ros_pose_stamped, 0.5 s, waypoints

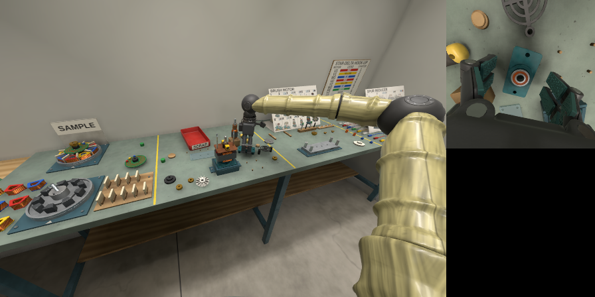R 763 -332 47, 0 0 -100, -90 44 0, 88. Base. Head -15 33. Camera 137 -25 479, 81 -22 -54, -27 -96 0
pose: {position: {x: 0.7629, y: -0.3315, z: 0.0470}, orientation: {x: 0.529, y: -0.849, z: 0.001, w: 0.001}}
gripper: {position: 0.0877}
base: {forward: 0.0000, left: 0.0000, turn_left: 0.000}
head: {pan: -0.270, tilt: 0.575}

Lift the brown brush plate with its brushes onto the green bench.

pose: {position: {x: 0.7458, y: -0.3023, z: 0.1884}, orientation: {x: 0.616, y: -0.788, z: 0.002, w: 0.000}}
base: {forward: 0.0002, left: 0.0000, turn_left: 0.000}
head: {pan: -0.272, tilt: 0.575}
